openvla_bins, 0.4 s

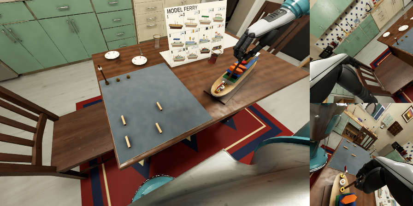R 325 -168 401, 0 61 79, -100 2 -2, 8, tips 15 35 124, 24 59 125, 6 56 124. L -464 11 42, 0 58 81, 43 73 -53, 96, tips 15 12 123, 21 -106 124, 4 -106 125. Base. Head -26 54. Camera 440, 0 -58 -81

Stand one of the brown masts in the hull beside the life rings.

128 137 142 128 128 128 0 128 128 128 128 128 128 128 128 128 128 128 128 128 128 128 255 128 128 128 128 128 128 128 128 128 128 128 128 128 128
